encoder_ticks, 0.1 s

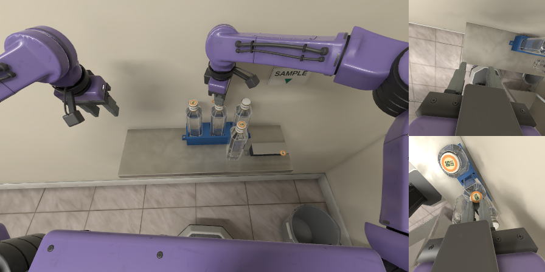R joints 113 16 67 86 -48 -90 16, 542 -26 248, 14 -4 -99, 96 -26 14, 13. L joints 103 78 92 127 -51 -114 91, 433 294 302, 21 2 -98, 8 -100 0, 44. Torso joints 784. Base. Head 3 59. Camera 119 4 704, 52 3 -85, 5 -100 0
3331,2227,2816,3021,1502,1027,2231,13,3224,2937,3095,3494,1467,753,3086,44,784,0,0,2048,2081,2714

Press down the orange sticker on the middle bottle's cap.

3333,2231,2815,3026,1502,1027,2231,13,3223,2937,3095,3494,1466,753,3086,44,784,0,0,2048,2080,2713
